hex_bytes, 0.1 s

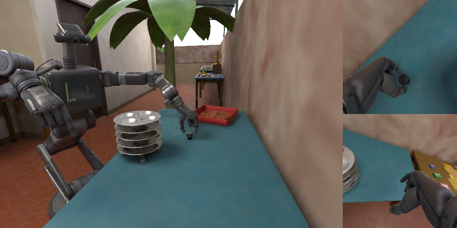R -324 194 508, 13 98 17, 80 0 -61, 56, tips 15 -1 124, 15 95 125, 6 44 74, -10 40 66, -22 39 59. L 83 363 866, 0 100 1, -96 0 29, 27, tips 15 -18 124, 15 -76 125, 6 -44 74, -10 -40 66, -21 -40 59. Base. Camera 407, -1 30 96, 100 3 0

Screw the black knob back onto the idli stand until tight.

8008008008008008006B98008008008008008008008008008008008008008008007FD7FF8137FE7FB7E3C618007D980080081A800800800800800800800800800800800800800
